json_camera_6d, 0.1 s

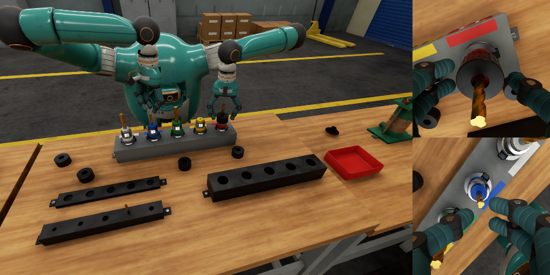R -188 -102 685, -12 78 62, -84 -41 36, 15, tips 0 -16 145, 12 16 147, -12 15 146. L 65 -85 783, -3 78 62, 99 11 -9, 54, tips 0 36 145, 12 -35 146, -12 -35 147. Base. Camera 549, 3 -78 -63
{"right": {"position": [-0.188, -0.102, 0.685], "rotation": [-0.532, 0.477, -0.700, -0.839, -0.409, 0.358], "gripper": 0.015, "thumb": [0.000, -0.016, 0.145], "index": [0.012, 0.016, 0.147], "middle": [-0.012, 0.015, 0.146]}, "left": {"position": [0.065, -0.085, 0.783], "rotation": [0.141, -0.611, 0.779, 0.989, 0.113, -0.091], "gripper": 0.054, "thumb": [0.000, 0.036, 0.145], "index": [0.012, -0.035, 0.146], "middle": [-0.012, -0.035, 0.147]}, "base": [0.000, 0.000, 0.000]}

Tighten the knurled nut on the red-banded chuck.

{"right": {"position": [-0.188, -0.095, 0.674], "rotation": [-0.532, 0.477, -0.700, -0.839, -0.409, 0.359], "gripper": 0.011, "thumb": [0.000, -0.013, 0.144], "index": [0.012, 0.013, 0.146], "middle": [-0.012, 0.013, 0.145]}, "left": {"position": [0.065, -0.085, 0.783], "rotation": [0.159, -0.609, 0.777, 0.987, 0.123, -0.105], "gripper": 0.044, "thumb": [0.000, 0.031, 0.145], "index": [0.012, -0.030, 0.146], "middle": [-0.012, -0.030, 0.147]}, "base": [0.000, 0.000, 0.000]}
